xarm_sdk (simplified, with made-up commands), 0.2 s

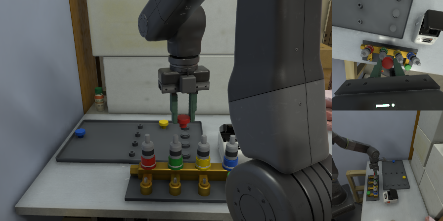R 423 -3 930, 0 0 -100, -12 -99 0, 31. Base. Camera -186 249 1228, 87 -30 -39, -33 -94 -1
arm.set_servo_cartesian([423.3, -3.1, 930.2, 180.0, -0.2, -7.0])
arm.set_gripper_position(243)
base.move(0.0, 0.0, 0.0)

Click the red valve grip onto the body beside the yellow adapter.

arm.set_servo_cartesian([376.1, -15.9, 918.1, 180.0, -0.2, -11.5])
arm.set_gripper_position(169)
base.move(-0.1, 0.0, 0.0)
